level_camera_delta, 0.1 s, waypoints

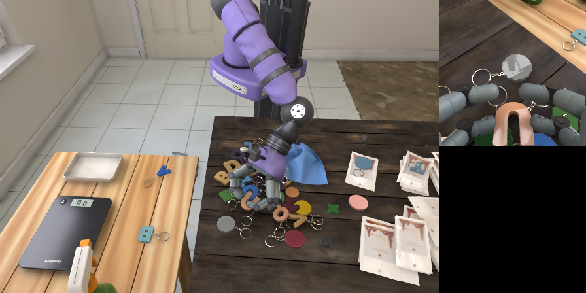R 43 608 457, -50 69 -52, -71 1 70, 18, tips 18 -20 128, 18 14 127, -18 24 130, -18 -24 130. Camera 1379, -2 67 74, 100 3 0

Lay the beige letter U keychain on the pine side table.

R500463500500499500499t500500500i500500499m500491497r500509497
